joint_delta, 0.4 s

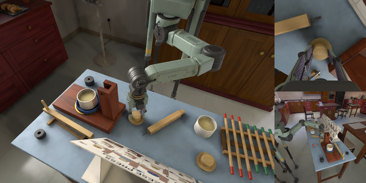R joints -56 98 88 103 82 90 89, 723 32 849, 0 0 -100, 68 -73 0, 47. Torso joints 619. Base. Camera 1139 199 1518, -62 -25 -75, -41 91 3

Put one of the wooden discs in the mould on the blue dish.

R498553436510433545463492
